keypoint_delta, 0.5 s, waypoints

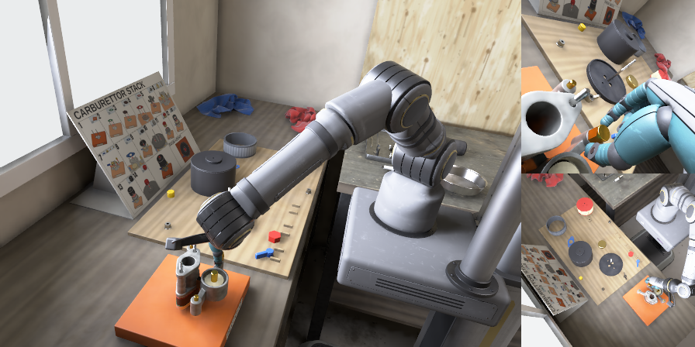R -34 496 549, 0 99 10, -2 -10 99, 13, tips 13 21 104, 13 58 105, 5 37 62. Base. Camera 1430, 4 49 87, 100 -9 0

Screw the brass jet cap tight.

R510500503503500507459500477t500500500i500500500m500500500 B500500500
